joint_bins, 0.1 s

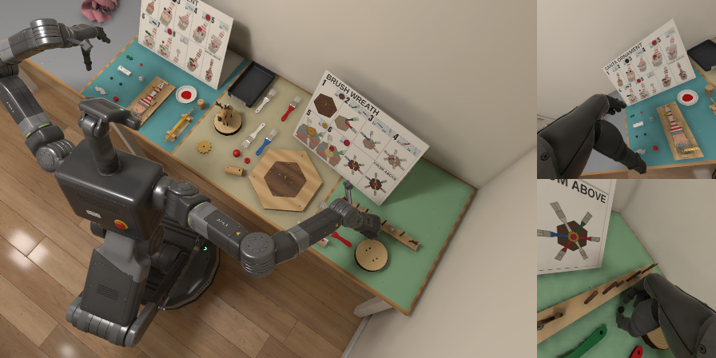R joints 62 119 -71 82 83 -47 53, 250 -808 19, 0 0 -100, 27 -96 0, 13, tips 15 27 124, 15 66 125, 6 44 75, -10 40 66, -21 39 60. L joints 146 49 -73 109 -80 108 -118, 417 200 322, 0 0 -100, -100 0 0, 96, tips 15 12 123, 21 -106 124, 4 -106 125, -13 -107 122, -28 -104 102. Torso joints 128. Base. Camera -224 -632 1419, 35 13 -93, 34 -94 0

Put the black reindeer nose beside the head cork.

128 128 127 128 128 129 128 35 128 128 128 128 128 128 128 128 128 128 128 128 128 128 128 128 128 128 128 128 128 128 255 128 128 128 128 128 128 128 128 128 128 128 128 128 128 128 128 128 128 128
